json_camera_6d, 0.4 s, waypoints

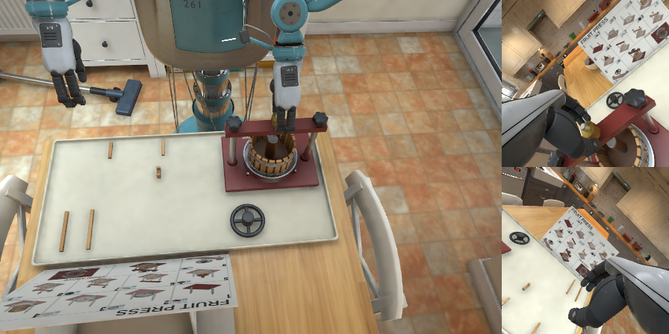R -342 -158 714, -6 48 87, 10 88 -47, 44, tips 15 17 124, 21 76 125, 4 77 125. L 62 -110 805, -7 48 88, -18 -87 46, 34, tips 15 -22 124, 21 -71 125, 4 -72 126. Base. Camera 860, 6 -48 -88
{"right": {"position": [-0.342, -0.158, 0.714], "rotation": [0.993, -0.053, 0.102, 0.096, 0.876, -0.473], "gripper": 0.044, "thumb": [0.015, 0.017, 0.124], "index": [0.021, 0.076, 0.125], "middle": [0.004, 0.077, 0.125]}, "left": {"position": [0.062, -0.110, 0.805], "rotation": [-0.982, 0.121, -0.144, -0.175, -0.871, 0.460], "gripper": 0.034, "thumb": [0.015, -0.022, 0.124], "index": [0.021, -0.071, 0.125], "middle": [0.004, -0.072, 0.126]}, "base": [0.000, 0.000, 0.000]}

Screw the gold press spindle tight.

{"right": {"position": [-0.342, -0.158, 0.714], "rotation": [0.993, -0.057, 0.102, 0.099, 0.872, -0.478], "gripper": 0.044, "thumb": [0.015, 0.017, 0.124], "index": [0.021, 0.076, 0.125], "middle": [0.004, 0.077, 0.125]}, "left": {"position": [0.062, -0.109, 0.803], "rotation": [-0.426, 0.778, -0.461, -0.902, -0.404, 0.152], "gripper": 0.034, "thumb": [0.015, -0.023, 0.124], "index": [0.022, -0.071, 0.125], "middle": [0.005, -0.072, 0.125]}, "base": [0.000, 0.001, 0.000]}
